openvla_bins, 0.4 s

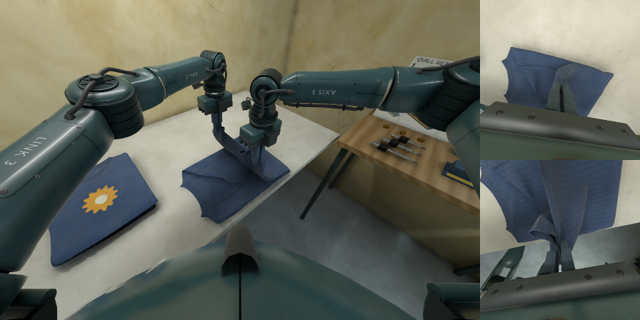R 51 -5 485, -3 72 69, 76 -43 48, 6. L -85 -126 603, -3 71 70, 76 -44 48, 4. Base. Head 0 46. Camera 1305, 0 -70 -72

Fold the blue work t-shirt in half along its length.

128 129 128 128 128 128 17 127 129 128 128 128 128 3 128 128 128 128 128
